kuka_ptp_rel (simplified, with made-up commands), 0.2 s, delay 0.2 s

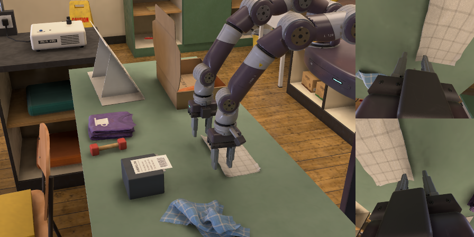R joints -9 61 26 56 -1 34 -81, 554 -112 42, 4 0 -100, 100 1 4, 40. L joints -10 64 19 62 -1 32 -79, 551 103 42, 4 0 -100, -100 1 -4, 40. Torso joints 811. Base. Camera 970 1190 815, -22 -86 -47, -97 25 -1

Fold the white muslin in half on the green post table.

R: PTP_REL {A1 -0.59, A2 -2.84, A3 0.56, A4 2.12, A5 0.01, A6 0.41, A7 7.85}
R: GRIP(44.0)
L: PTP_REL {A1 1.91, A2 -3.09, A3 0.59, A4 2.43, A5 4.38, A6 0.28, A7 -5.46}
